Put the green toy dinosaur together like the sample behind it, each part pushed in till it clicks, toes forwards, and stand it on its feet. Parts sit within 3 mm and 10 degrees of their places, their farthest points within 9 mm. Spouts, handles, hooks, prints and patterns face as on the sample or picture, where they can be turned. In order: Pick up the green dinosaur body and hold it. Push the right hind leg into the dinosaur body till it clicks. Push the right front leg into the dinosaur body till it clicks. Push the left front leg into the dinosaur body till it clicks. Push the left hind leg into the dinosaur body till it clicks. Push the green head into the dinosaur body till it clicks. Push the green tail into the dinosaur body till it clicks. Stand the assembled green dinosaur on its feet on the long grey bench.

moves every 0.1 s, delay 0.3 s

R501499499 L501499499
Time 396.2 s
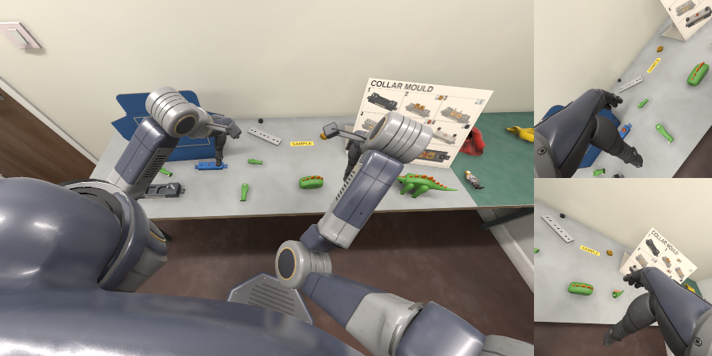C557 R558607332500600500531500595096t515488623i521606624m504606625r487607622l472604602e519609265 L470607345500600500469500405096t515512623i521394624m504394625r487393622l472396602e407604292 E518557

hold
R500498500501499500500
R499496503502497499500
R499493506504496498500e506502503
R499490508505494498500e510503504
R498488510506493497500e511503504
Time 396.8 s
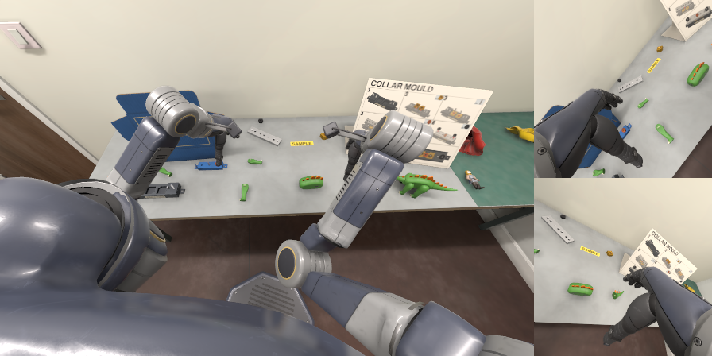C557 R558606333501600501530499595096t515488623i521606624m504606625r487607622l472604602e519609265 L470607346500600500469500405096t515512623i521394624m504394625r487393622l472396602e407604292 E518557

R497486512508491496500e512503504
R495484513508489495500e514504505
R493481514509487495500e516503506 L500499498
R491481515510486494500e518504506
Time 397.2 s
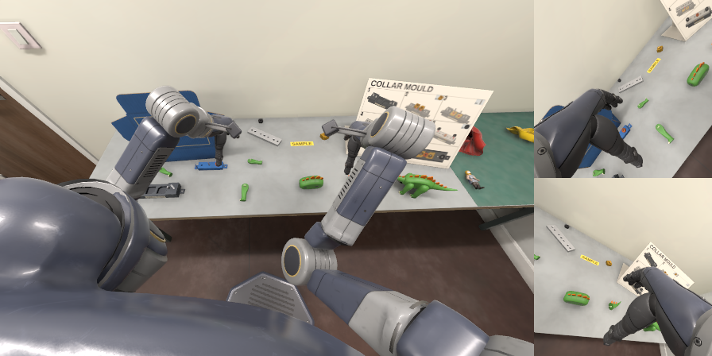C557 R557602338505599509521490597096t515488623i521606624m504606625r487607622l472604602e522610266 L470607346500600500469500405096t515512623i521394624m504394625r487393622l472396602e407604292 E518557

R488481515510485493500e520505505
R485482514510483493500e522505505
R484483512510482493500e524505504
R483484510510483493500e526505503
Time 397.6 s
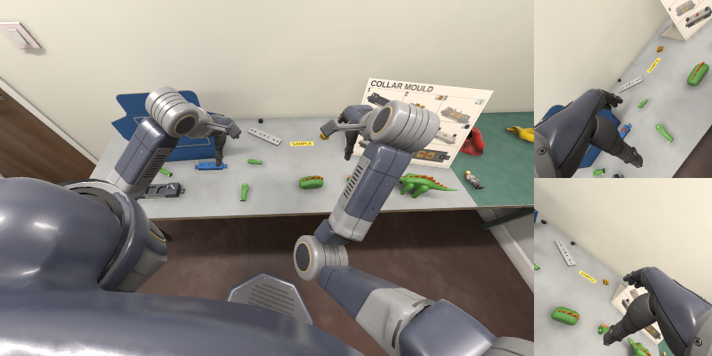C557 R554593346510597524499476597096t515488623i521606624m504606625r487607622l472604602e529612269 L470607345500600500469500405096t515512623i521394624m504394625r487393622l472396602e407604292 E518557

R482485508510483494500e528505502
R482486506510484496500e530504501
R485486504510487499500e533504500
R490485502509490503500e535503500
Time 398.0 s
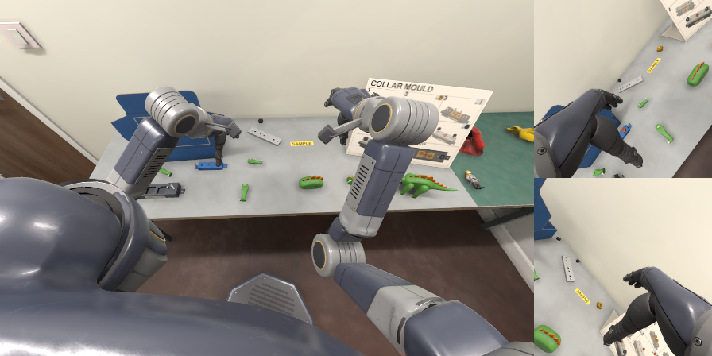C557 R546586352512590541470464588096t515488623i521606624m504606625r487607622l472604602e540614271 L470607345500600500469500405096t515512623i521394624m504394625r487393622l472396602e407604292 E518557

R495485500508493507500e536501498
R499486498507495509500e537500495
R504490496505498510500e537500493
R509495494502500510500e536500490
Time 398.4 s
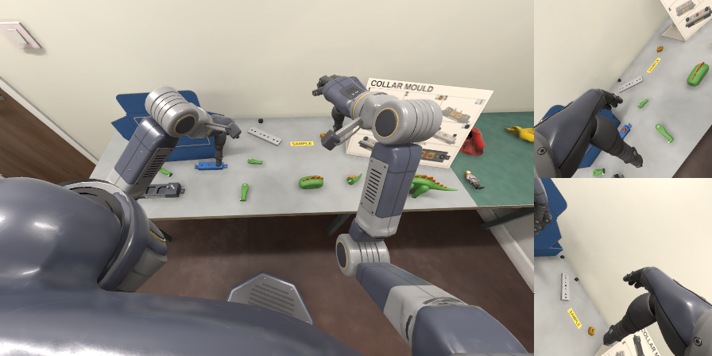C557 R539579355504584555455452576096t515488623i521606624m504606625r487607622l472604602e554615271 L470607345500600500469500405096t515512623i521394624m504394625r487393622l472396602e407604292 E518557

R513502492500501508500e536499487
R518510491498503505500e535500482
R524518489495505503500e532500479
R529523488493507500500e530500477
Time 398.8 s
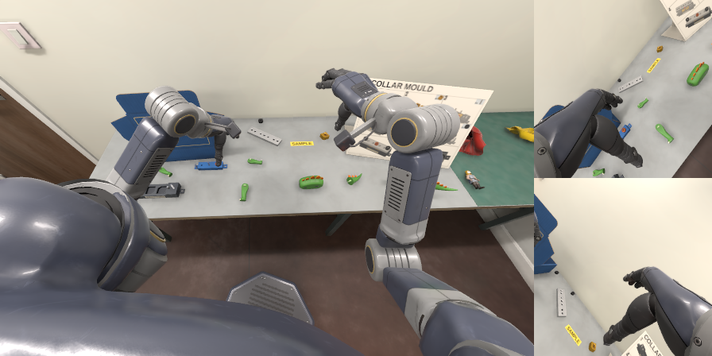C557 R541576354491580559461442572096t515488623i521606624m504606625r487607622l472604602e570615268 L470607345500600500469500405096t515512623i521394624m504394625r487393622l472396602e407604292 E518557

R532527486493508498500e527500474
R532530484492509497500e524500472
R532532482491509497500e522500471
R531532480491509498500e519500471
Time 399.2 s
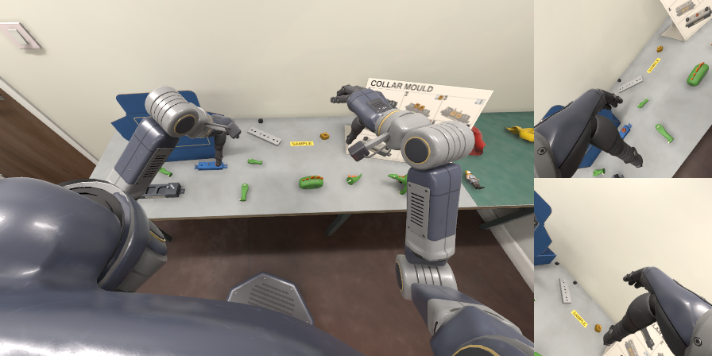C557 R552585349494584554469447579096t515488623i521606624m504606625r487607622l472604602e585615259 L470607345500600500469500405096t515512623i521394624m504394625r487393622l472396602e407604292 E518557

R529531478491509499500e516500470
R527531477491509499500e513499470
R524530476491508500500e510499471
R520528476491508501500e507499472
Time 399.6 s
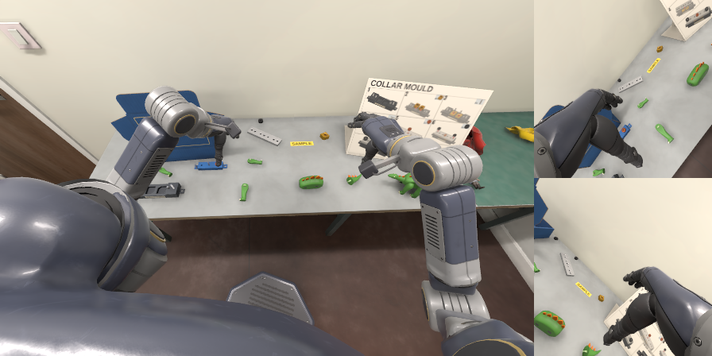C557 R566600341503590543479459589096t515488623i521606624m504606625r487607622l472604602e594616246 L470607345500600500469500405096t515512623i521394624m504394625r487393622l472396602e407604292 E518557

R517526476492508501500e505499474
R515524476492507502500e503500475 L500500499
R513523476493507502500e501500476
R510521477493506502500e500499478
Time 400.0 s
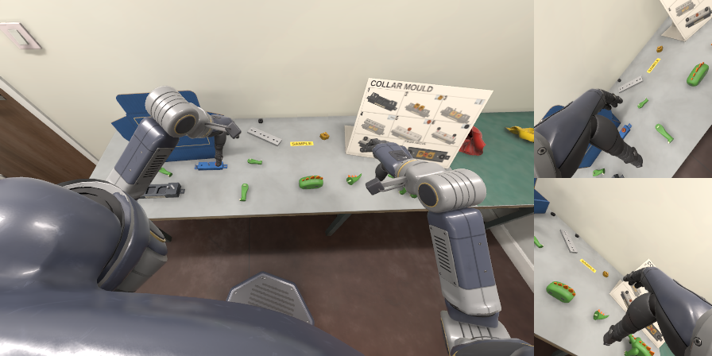C557 R576614330507595530491471595096t515488623i521606624m504606625r487607622l472604602e598616232 L470607346500600500469500405096t515512623i521394624m504394625r487393622l472396602e407604292 E518557

R508518478494506503500e499499480
R506516480495506503500e499499482
R505515482495505502500e498499485
R503512484496504502500e497499487
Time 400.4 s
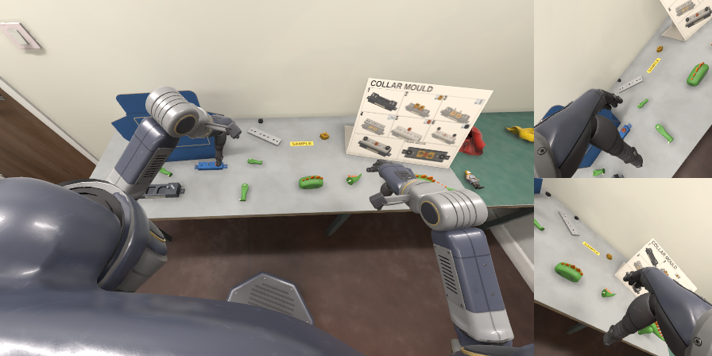C557 R581624320506598519502481598096t515488623i521606624m504606625r487607622l472604602e598617221 L470607346500600500469500405096t515512623i521394624m504394625r487393622l472396602e407604292 E518557

R502510486497504503500e497500489
R501508488497503502500e498500491
R501507490497502502500e498499493
R501505493498502501500e498500495
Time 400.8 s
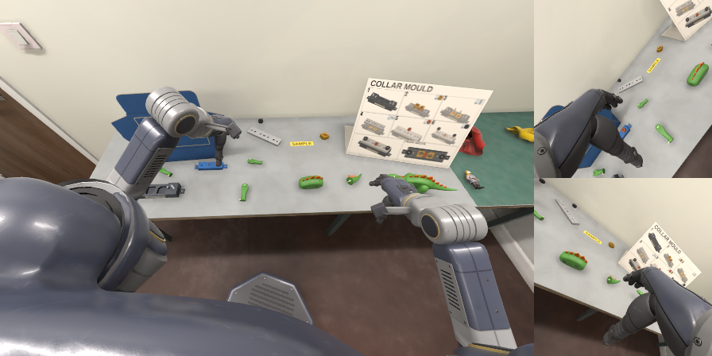C557 R583630312504599512510487599096t515488623i521606624m504606625r487607622l472604602e597616213 L470607346500600500469500405096t515512623i521394624m504394625r487393622l472396602e407604292 E518557

R500503495e499500497
R499501497500501501500
R500500498
R500500499500500500500
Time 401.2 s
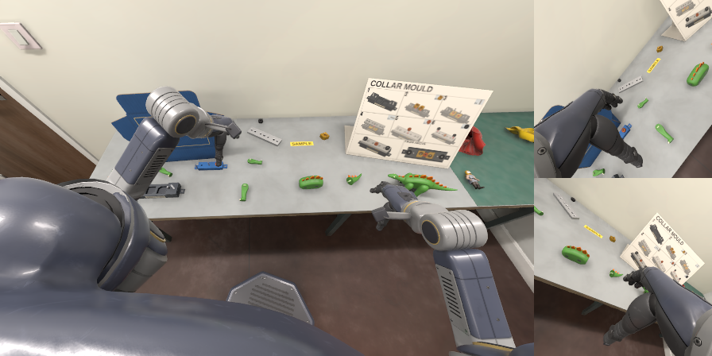C557 R584633309502600509514491599096t515488623i521606624m504606625r487607622l472604602e595616209 L470607346500600500469500405096t515512623i521394624m504394625r487393622l472396602e407604292 E518557

hold
hold
hold
hold
R500499498
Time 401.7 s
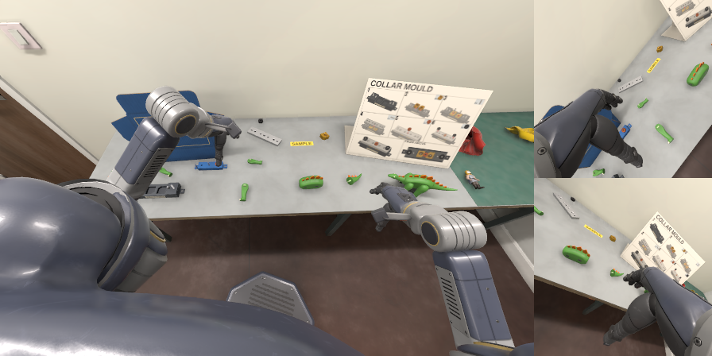C557 R584633308501600508514491599096t515488623i521606624m504606625r487607622l472604602e595617208 L470607346500600500469500405096t515512623i521394624m504394625r487393622l472396602e407604292 E518557

hold
R500499498
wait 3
E490496
E468486
E443475
E430470
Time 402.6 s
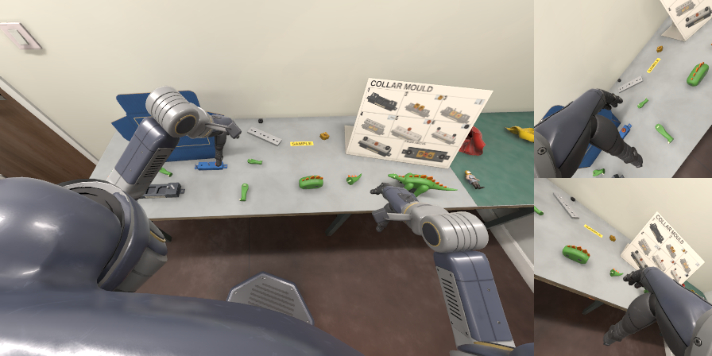C557 R584633308501600508514491599096t515488623i521606624m504606625r487607622l472604602e595616208 L470607346500600500469500405096t515512623i521394624m504394625r487393622l472396602e407604292 E518557

E440474
hold
hold
hold
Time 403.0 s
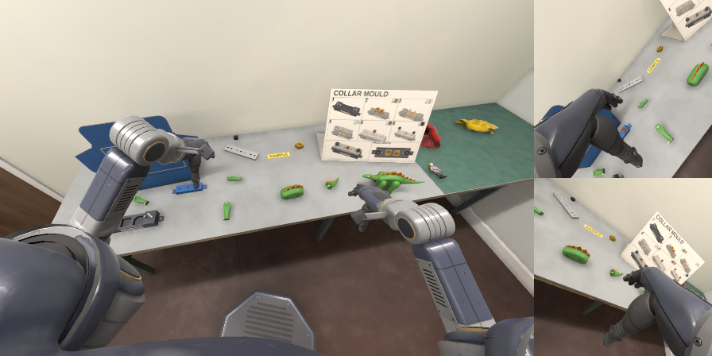C552 R567635321500600509495491600096t515488623i521606624m504606625r487607622l472604602e598618226 L448609336500600500488500401096t515512623i521394624m504394625r487393622l472396602e397605272 E507552

hold
hold
hold
hold
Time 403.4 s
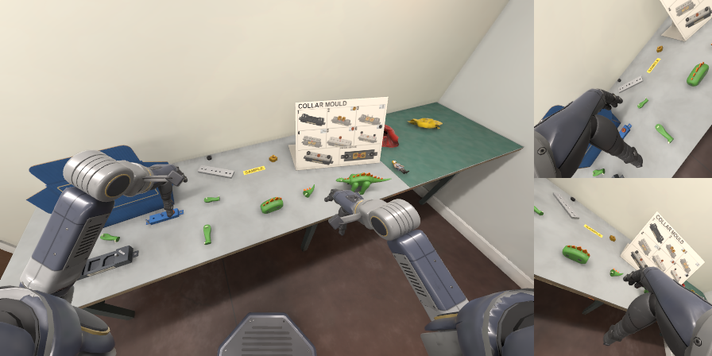C549 R555636328499600508483491598096t515488623i521606624m504606625r487607622l472604602e597619237 L435610328500600500500500400096t515512623i521394624m504394625r487393622l472396602e392607258 E500549

Lt500501500i500499500
Lt500506498i500493497m500496498r500499499
Lt500514493i500484491m500489494r500492496l500496497
Lt502520487i500478485m500481487r500484490l499489492
Lt502519486i500481486m500481486r500482487l499485488
Lt499511490r500488490l498484486
Lt499504495i500495494m500493494r500493494
Lt499501497r500494495
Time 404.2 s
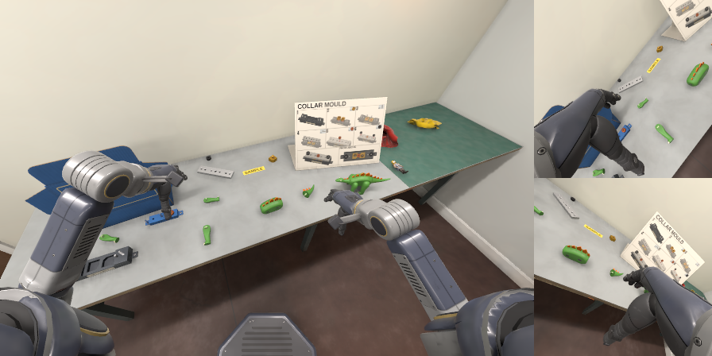C549 R555636328499600508483491598096t515488623i521606624m504606625r487607622l472604602e597619237 L435610328500600500500500400096t516524617i521381618m504384620r487386618l472393601e392607257 E500549

Ll499496495
L503500498501501501500t500494505i500510508m500508507r500507506l501505505
L508502496502504502500t499488510i500512510m500512510r500511509
L516505493503507504500i500512509m500512509r500512509
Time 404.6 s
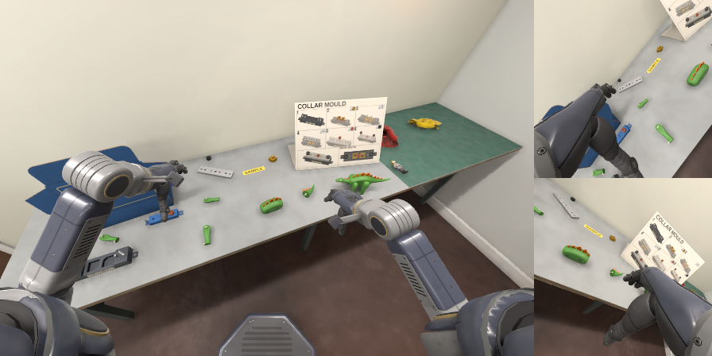C549 R555636328499600508483491598096t515488623i521606624m504606625r487607622l472604602e597619237 L435610328500600500500500400096t516536607i521371608m504370609r487372607l470378587e392607257 E500549

L525508491504510506500t500492506i500506504m500506504r500505504l501503503
L531511489505513508500t500498502i500502501m500501500r500502502l500501501
L533512489506514508500t500494503i500507503m500503501e505505501
L534513491507514508500t500503498i500501501m500501501e504504502
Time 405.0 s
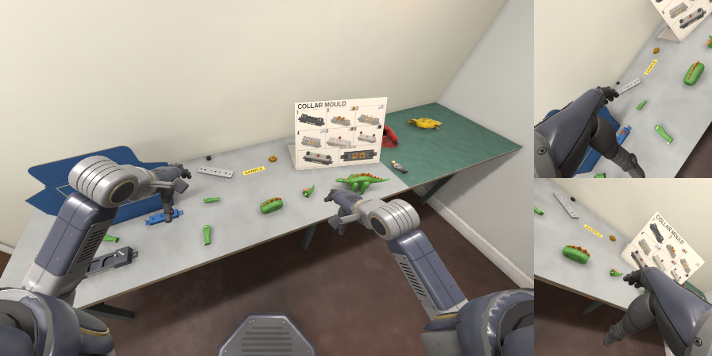C549 R555636328499600508483491598096t515488623i521606624m504606625r487607622l472604602e597619237 L439611327497600502494502400096t515527614i521381616m504380617r487380613l472385594e393608257 E500549

L533516495506515508500t500501499
L533519498506515508500t500497501i500499500m500501500
L533522501506515508500t501482506i500509503m500505501
L533523504506514508500t500499501i500499500m500499500
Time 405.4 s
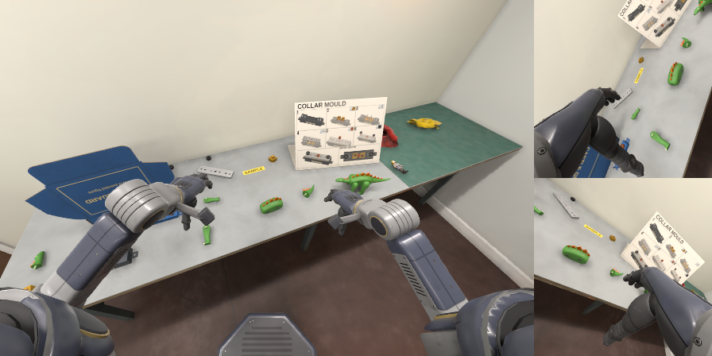C549 R555636328499600508483491598096t515488623i521606624m504606625r487607622l472604602e597619237 L453617324486598513473509404096t515521618i521387619m504384619r487382615l472386595e396610258 E500549

L533524506506514508500t500505498m500498500
L533525508507515508500e507499517
L532527510507515508500i500498499e508498518
L531529512506514508500e511500518
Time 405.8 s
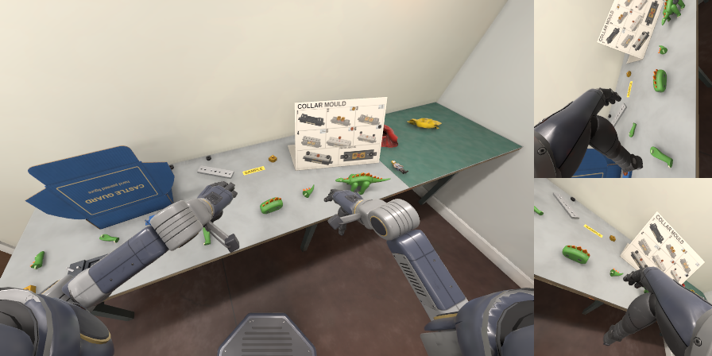C549 R555636328499600508483491598096t515488623i521606624m504606625r487607622l472604602e597619237 L467626325478594526451512414096t515513621i521390620m504386619r487382615l472386595e399612262 E500549

L532530514506514508500
L531530516506514508500
L530531518506514507500
L529533521506514507500
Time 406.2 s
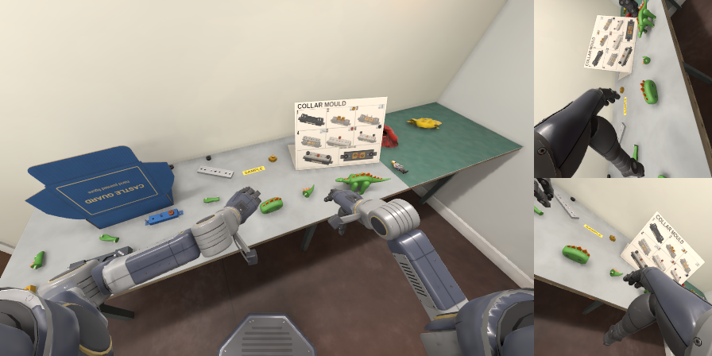C549 R555636328499600508483491598096t515488623i521606624m504606625r487607622l472604602e597619237 L481638330473588540432512428096t515523617i521384618m504383619r487382615l472386595e403612270 E500549

L527534524506513507500
L525533525505512506500e521497520
L525532525505511506500e523496520
L521527522505510505500e522498517
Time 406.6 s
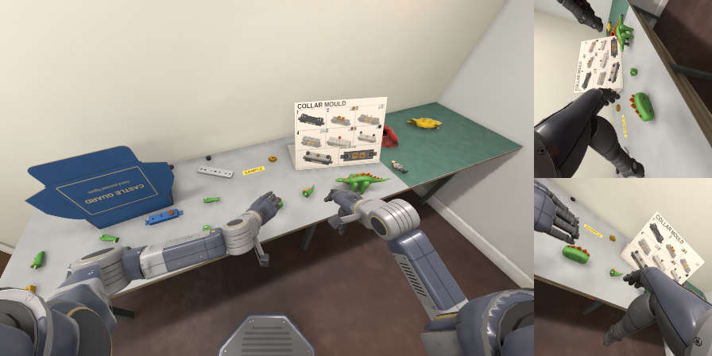C549 R555636328499600509483491598096t515488623i521606624m504606625r487607622l472604602e597619237 L495652339472580554416508446096t515523617i521384618m504383619r487382615l472386595e411612278 E500549

L515520516503508503500
L509511510502504502500
L503504504
hold
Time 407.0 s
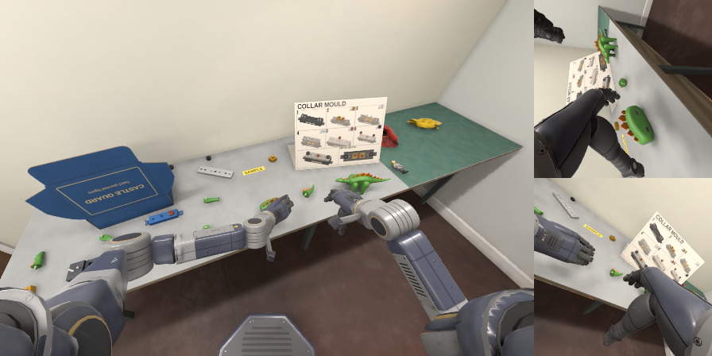C549 R555636328499600508483491598096t515488623i521606624m504606625r487607622l472604602e597619237 L506666350475573564408502462096t515523617i521384618m504383619r487382615l472386595e421611287 E500549

L499499500500500499500
hold
L499499499
L498501501
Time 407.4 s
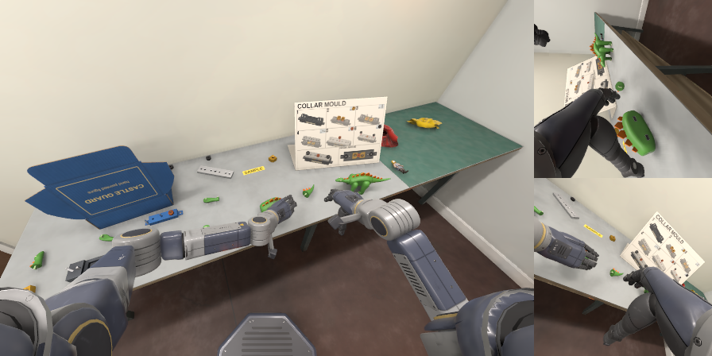C549 R555636328498600508483491598096t515488623i521606624m504606625r487607622l472604602e597619237 L509669353475571566406500465096t515523617i521384618m504383619r487382615l472386595e424611288 E500549

L497505505
L495511511
L493516516
L492518518
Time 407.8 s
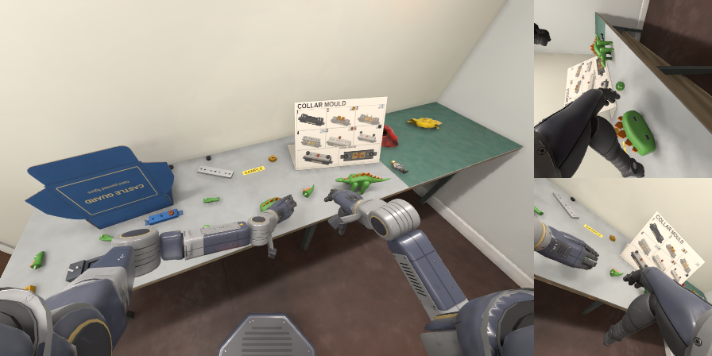C549 R555636328498600508483491598096t515488623i521606624m504606625r487607622l472604602e597619237 L509670353476571566406501465096t515523617i521384618m504383619r487382615l472386595e424611288 E500549

L493516515
L495512511
L496507507
L498504503
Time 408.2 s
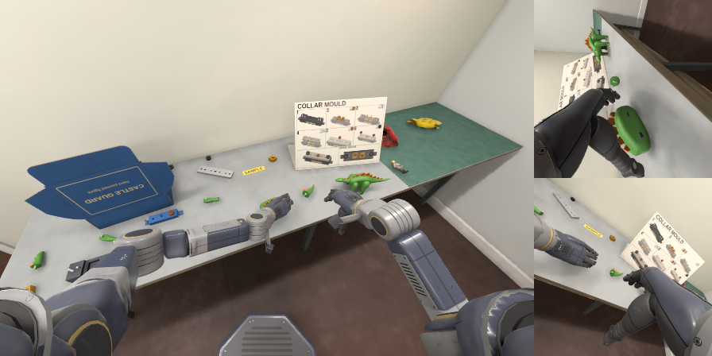C549 R555636328498600508483491598096t515488623i521606624m504606625r487607622l472604602e597619237 L506676360476571566406501465096t515523617i521384618m504383619r487382615l472386595e426612289 E500549

L499501500
hold
hold
hold
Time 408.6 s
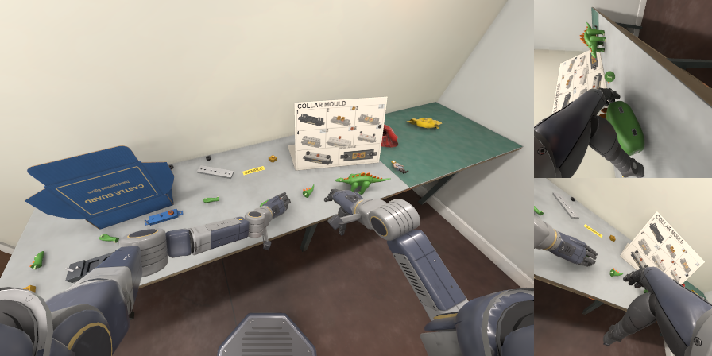C549 R555636328498600508483491598096t515488623i521606624m504606625r487607622l472604602e597619237 L505680364476571566406501465096t515523617i521384618m504383619r487382615l472386595e428613289 E500549

hold
hold
L499499499
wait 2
Lt500498501i500505503m500503502r500504502l500503503
Lt500495503i500507504m500505503r500506503l500505504
Lm500505503r500506503
Li500506503m500505503r500504503l500504503
Li500505503m500505503r500504503l500507505
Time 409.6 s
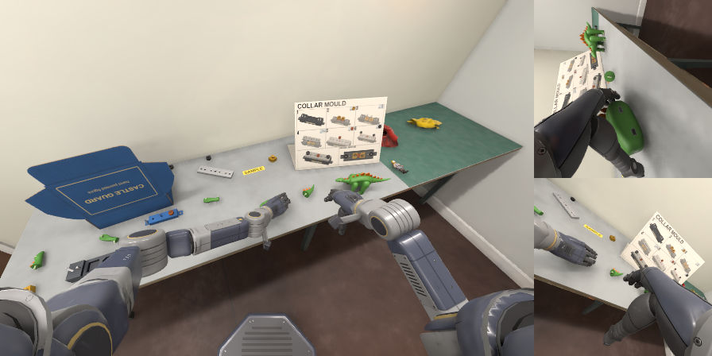C549 R555636328498600508483491598096t515488623i521606624m504606625r487607622l472604602e597619237 L504680364476571566406501465096t515523617i521384619m504383619r487383616l472386595e428613289 E500549

Lt500499501i500505503m500505503r500504502l500507505
Lt500496502m500505502r500506502
L499499499t500495503i500499500m500505501r500506501l500503502
Lt500495503m500505501r500504501l500504502
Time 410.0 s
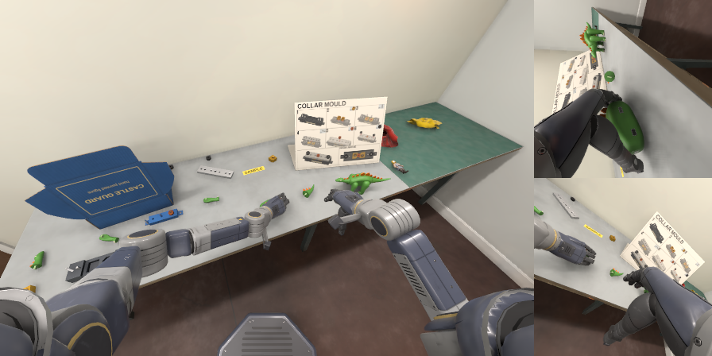C549 R555636328498600508483491598096t515488623i521606624m504606625r487607622l472604602e597619237 L504680364476571566406501465096t515518620i521392623m504390623r488389620l472393600e428613289 E500549

Lt500500499m500505500r500506500l500504502
Lt501501499m500505500r500505500
Lm500504500r500505500
Lm500505500r500499500l500502501
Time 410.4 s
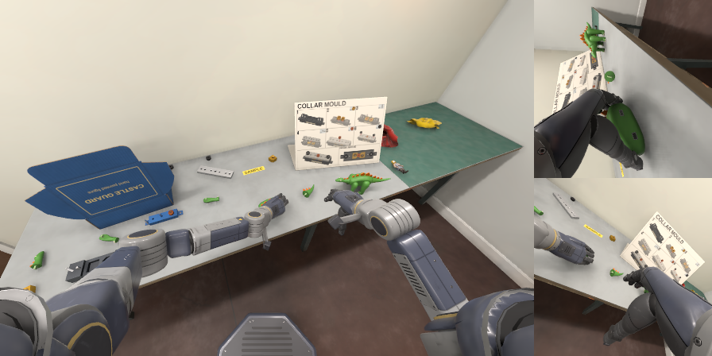C549 R555636328498600508483491598096t515488623i521606624m504606625r487607622l472604602e597619237 L504680364476571566406501465096t515515622i521394624m504396625r488396622l472400605e428613289 E500549

Lm500505500l500502501
Lt500491504i500503501m500501500r500501500l500499499
Lt500477507i500509503m500503501
Lt500465507i500515504m500507500r500504501
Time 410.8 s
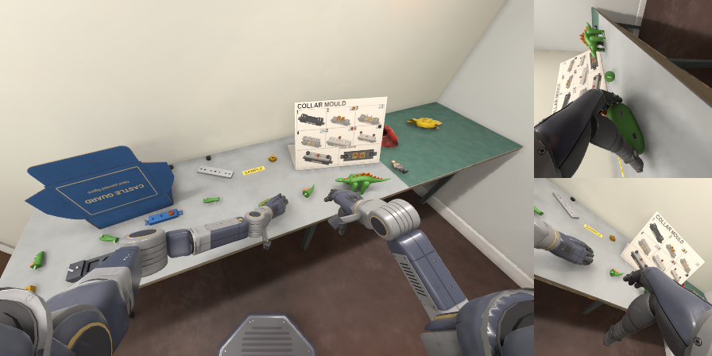C549 R555636328498600508483491598096t515488623i521606624m504606625r487607622l472604602e597619237 L504680364476571566406501465096t515517621i521392623m504401625r488399621l472404606e428612289 E500549

Lt500464505i499516504m500512500r500506501
Li499517504m500514500r500508501
L500497499i499517504m501516500l500498499
L499492499r501508501
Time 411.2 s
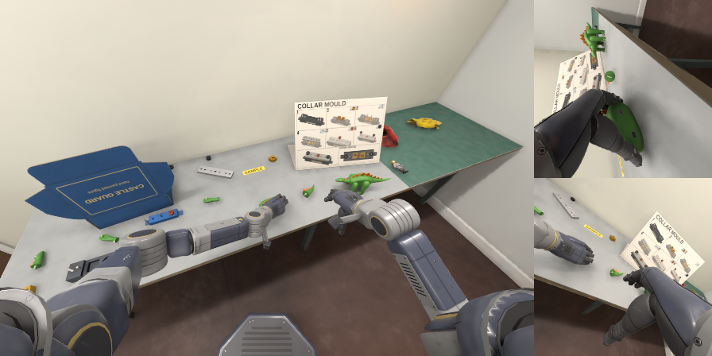C549 R555636328498600509483491598096t515488623i521606624m504606625r487607622l472604602e597619237 L504680364476571566406501465096t515510623i521396625m504399625r487398621l473405607e428612289 E500549

L499482499t498466504e493491506
L500473499e491485510
L500465499e489482512
L499462500e489481512
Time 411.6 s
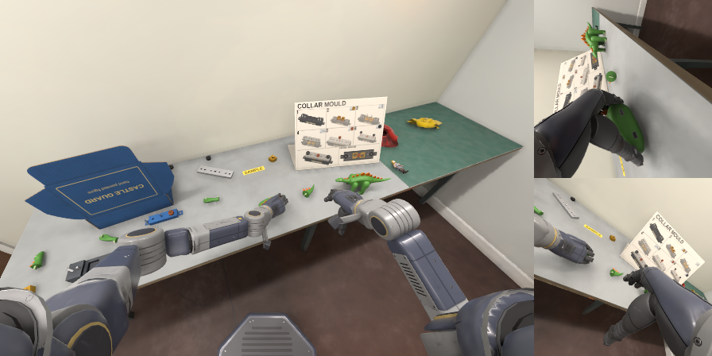C549 R555636328498600508483491598096t515488623i521606624m504606625r487607622l472604602e597619237 L504678363476571566406501465096t517511623i522397625m503402626r487401622l473406607e427612289 E500549

L499469499e491484510
L500478499e495488507
L500488499t497465504i498515503m501513500l499497499e498494504
Le499498501
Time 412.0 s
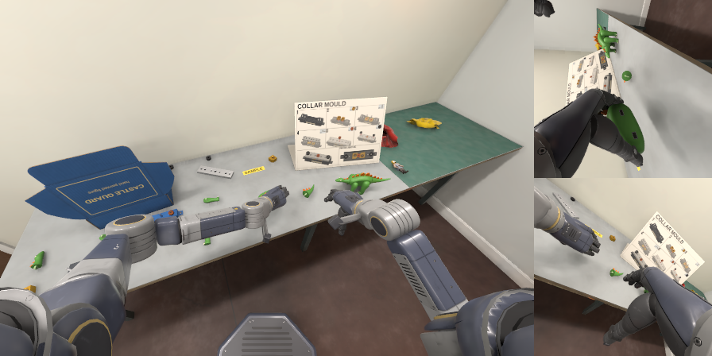C549 R555636328498600508483491598096t515488623i521606624m504606625r487607622l472604602e597619237 L504663364476571566406501465096t516511623i522398625m503402626r487400622l473406607e422605294 E500549

hold
hold
Lm502510499r501505501
Rr500499500
